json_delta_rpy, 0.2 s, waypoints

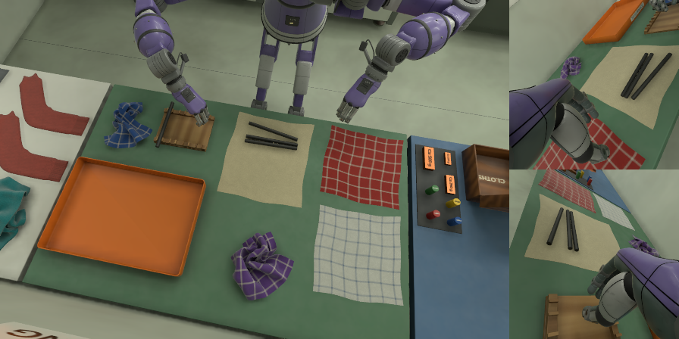R 466 -266 87, 0 0 -100, 52 85 0, 20, tips 15 29 124, 21 64 126, 4 65 126, -13 65 122. L 392 234 163, 0 1 -100, -86 50 0, 45, tips 15 -17 124, 21 -77 126, 4 -77 125, -12 -78 122. Base. Camera 992 16 971, -37 -5 -93, -18 98 2

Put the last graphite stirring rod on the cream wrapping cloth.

{"right": {"position": {"x": 4.7, "y": -29.6, "z": -2.2}, "rotation": {"roll": -0.2, "pitch": 0.2, "yaw": 7.5}, "grip": 0.22, "thumb": {"thumb_x": 0.2, "thumb_y": 0.0, "thumb_z": 0.0}, "index": {"index_x": 0.0, "index_y": -0.1, "index_z": 0.0}, "middle": {"middle_x": 0.0, "middle_y": 0.6, "middle_z": 0.1}, "ring": {"ring_x": 0.0, "ring_y": 0.1, "ring_z": 0.0}}, "left": {"position": {"x": 0.1, "y": -0.1, "z": 0.2}, "grip": 0.46, "thumb": {"thumb_x": 0.0, "thumb_y": -0.1, "thumb_z": 0.0}, "index": {"index_x": 0.0, "index_y": 0.7, "index_z": 0.0}, "middle": {"middle_x": 0.0, "middle_y": 0.7, "middle_z": 0.0}, "ring": {"ring_x": 0.0, "ring_y": 0.2, "ring_z": 0.0}}, "base": {"forward": 0.0, "left": 0.1, "turn_left": 0.0}}
